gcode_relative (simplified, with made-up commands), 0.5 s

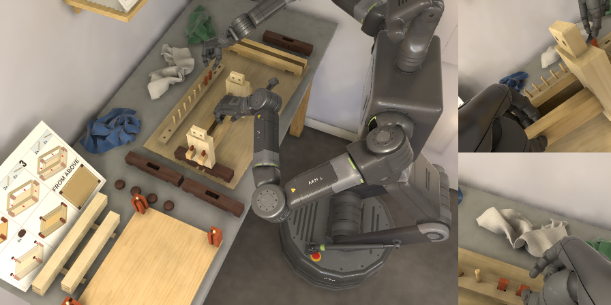R 638 -231 95, 11 32 -94, 94 -35 -1, 8, tips 15 30 125, 16 63 125, 6 43 74, -10 40 66, -21 39 60. L 493 33 137, 19 -6 -98, -95 25 -20, 15, tips 15 -32 124, 21 -61 126, 4 -62 125, -12 -62 121, -27 -57 108. Base. Camera 245 868 1223, 16 -53 -83, -97 -25 -3

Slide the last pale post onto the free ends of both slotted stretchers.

T1 G91 G1 X0.0 Y0.0 Z0.0 A0.0 B0.0 C0.0 S8.2
T2 G91 G1 X-0.5 Y-3.4 Z-3.7 A1.5 B-0.5 C-0.1 S0.1
